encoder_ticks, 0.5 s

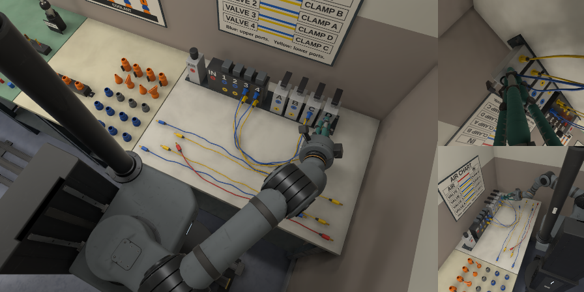R joints 6 -70 79 77 -21 -52 118, 391 632 99, -1 91 -41, 2 -41 -91, 15. Torso joints 869. Base. Camera 304 59 979, -22 35 -91, 90 43 -5
2112,1248,2944,2925,1814,1451,3390,15,869,0,0,2048

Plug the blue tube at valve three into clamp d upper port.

2111,1250,2945,2924,1812,1451,3390,27,869,0,0,2048
